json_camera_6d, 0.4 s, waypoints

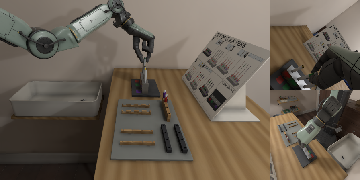R 47 -148 907, 9 98 19, 98 -12 18, 0, tips 19 44 148, 22 68 150, 8 54 76, -14 52 67. Camera 1225, 3 -90 -43
{"arm": {"position": [0.047, -0.148, 0.907], "rotation": [-0.201, -0.171, 0.965, 0.976, -0.121, 0.182], "gripper": 0.000, "thumb": [0.019, 0.044, 0.148], "index": [0.022, 0.068, 0.150], "middle": [0.008, 0.054, 0.076], "ring": [-0.014, 0.052, 0.067]}}

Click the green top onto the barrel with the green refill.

{"arm": {"position": [0.046, -0.145, 0.907], "rotation": [-0.201, -0.171, 0.965, 0.976, -0.121, 0.182], "gripper": 0.000, "thumb": [0.021, 0.055, 0.145], "index": [0.024, 0.056, 0.146], "middle": [0.008, 0.054, 0.076], "ring": [-0.014, 0.052, 0.067]}}
